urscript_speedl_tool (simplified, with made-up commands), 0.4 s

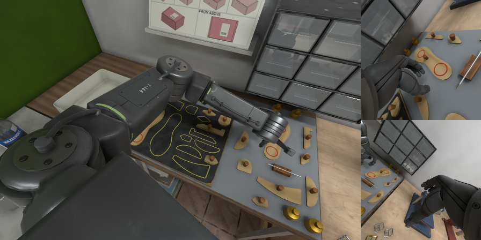R 482 321 -29, 14 94 31, 40 -34 85, 81, tips 13 -10 103, 18 89 104, 3 90 105, -11 90 102, -24 88 86. L 315 535 314, 0 100 0, -71 0 -71, 30, tips 13 -18 105, 20 -61 106, 5 -61 105, -9 -33 56, -18 -33 50. Base. Head 40 52. Camera 613, 0 79 61, 100 0 0

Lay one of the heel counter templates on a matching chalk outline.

right: speedl(in_tool([0.000, 0.000, 0.000, 0.00, 0.00, 0.00]), a=5)
right: rq_move(0)
right: set_thumb([0.000, 0.000, 0.000])
right: set_index([0.000, 0.000, 0.000])
right: set_middle([0.000, 0.000, 0.000])
right: set_ring([0.000, 0.000, 0.000])
right: set_little([0.000, 0.000, 0.000])
left: speedl(in_tool([0.277, 0.003, 0.002, -0.02, 0.01, 0.74]), a=5)
left: rq_move(160)
left: set_thumb([0.000, 0.000, 0.000])
left: set_index([0.000, 0.000, 0.000])
left: set_middle([0.000, 0.000, 0.000])
left: set_ring([0.000, 0.000, 0.000])
left: set_little([0.000, 0.000, 0.000])
set_base([0.000, 0.000, 0.000])
set_head([0.00, 0.00])
